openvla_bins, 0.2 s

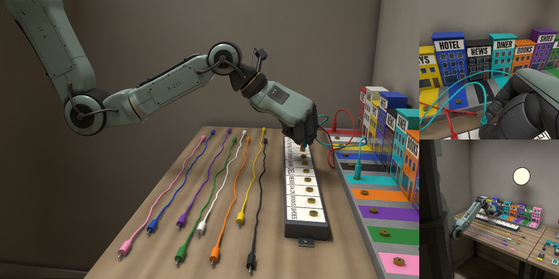R 219 -3 910, 37 71 60, 71 20 -68, 0, tips 18 43 148, 22 69 150, 8 54 77, -14 51 68. Base. Camera 330, -1 -96 -28

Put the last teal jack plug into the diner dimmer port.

129 131 131 128 128 128 0 128 128 128 128 128 128 128 128 128 128 128 128 128 128 128
